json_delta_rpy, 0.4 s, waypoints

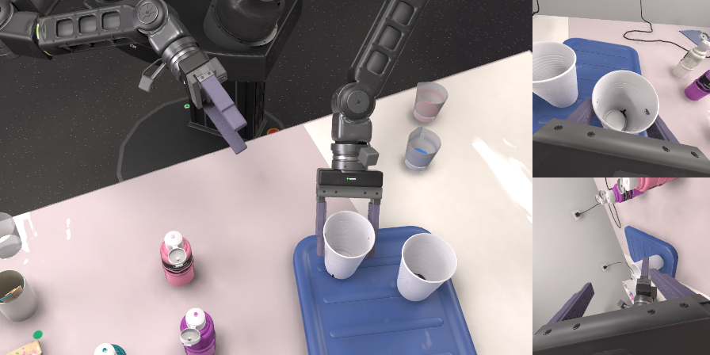R 440 291 998, 51 81 -28, -33 -12 -94, 110. L 496 522 845, 72 26 -64, 34 -94 0, 77. Camera 1019 535 1753, -55 -18 -81, -36 93 4

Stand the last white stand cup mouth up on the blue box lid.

{"left": {"position": {"x": -0.1, "y": -0.7, "z": -5.8}, "rotation": {"roll": -0.1, "pitch": 0.0, "yaw": 0.1}, "grip": 0.84}}
